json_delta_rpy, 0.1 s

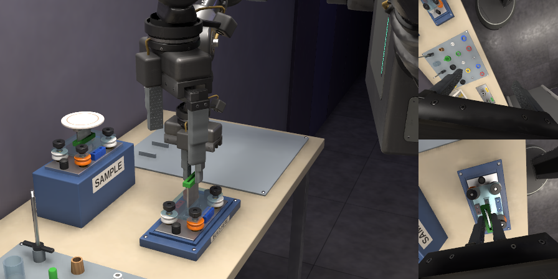R 472 -78 117, 0 0 -100, -96 27 0, 16. L 420 360 400, 0 0 -100, -61 79 0, 110. Camera 268 1093 728, 13 -90 -41, -99 -15 1

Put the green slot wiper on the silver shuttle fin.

{"right": {"position": {"x": 0.1, "y": 0.0, "z": -2.2}, "grip": 0.08}}
